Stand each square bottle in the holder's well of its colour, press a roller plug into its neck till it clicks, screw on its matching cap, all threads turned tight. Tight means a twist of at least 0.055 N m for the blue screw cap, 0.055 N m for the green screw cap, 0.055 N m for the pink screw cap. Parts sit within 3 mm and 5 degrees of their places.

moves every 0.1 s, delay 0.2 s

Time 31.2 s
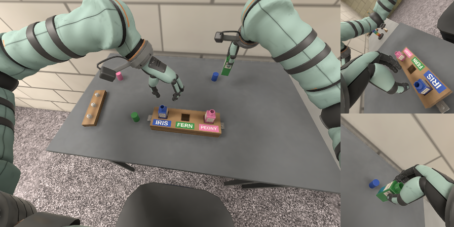C558 R552573349501600501529499596023t513522604i520558605m505557605e598560283 L493571310501600501401500513036t513485604i520437605m506436605e401540298 E508545

R479490477499491500500 L449492508
R488494487 L449492508
R496497495 L449492508
R500499498499500501500 L449491508
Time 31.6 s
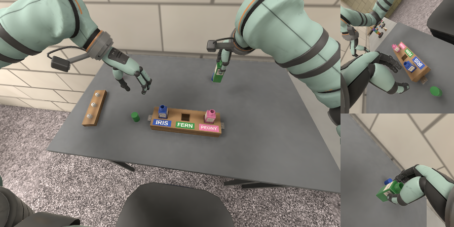C558 R539568335501600501511499599023t513522604i520558605m505557605e599555283 L468567314501600501401500513036t513485604i520437605m506436605e383537281 E508545

L451491507
L458493506
L468495505
L482497502
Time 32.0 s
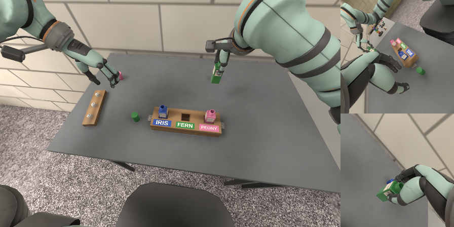C558 R539568335500600500511500599023t513522604i520558605m505557605e599555283 L447564318501600501401500513036t513485604i520437605m506436605e377532268 E508545

L495498500
Rt500515496m500492498
hold
hold
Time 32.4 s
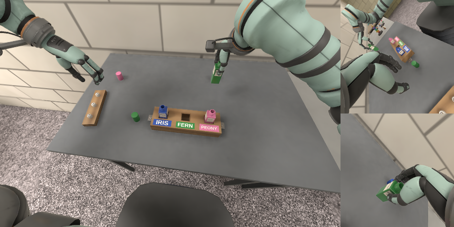C558 R539568335500600500511500599023t513522604i520558605m505557605e599555283 L440563319500600500401500513036t513485604i520437605m506436605e376531267 E508545

hold
R501498499
L501498498
hold
hold
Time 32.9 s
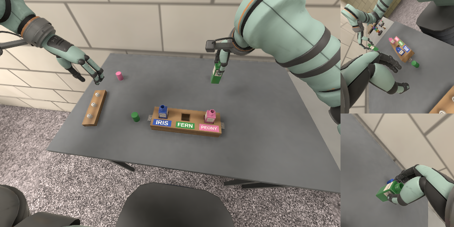C558 R539568335500600500511500599023t512522604i520557605m505557605e599555283 L440563319500600500401500513036t513485604i520437605m506436605e376531267 E508545

hold
R501500499 L501500499
Re498504498 Le501497502
Re497503496 Le501494501
Re496501494 L501499498e501493501
R501500498e496500492 Le501492502
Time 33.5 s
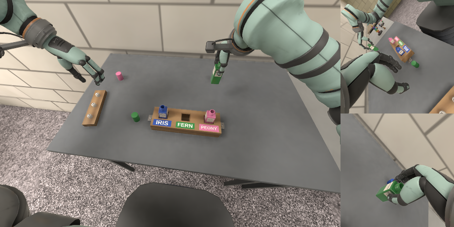C558 R539569335500600500511500599023t512522604i520557605m505557605e599556283 L440564319500600500401500513036t513485604i520437605m506436605e376531267 E508545

Re496498490 Le501491502
Re496497489 Le501490502
Re496497489 Le502490501
Re496496489 Le502490501
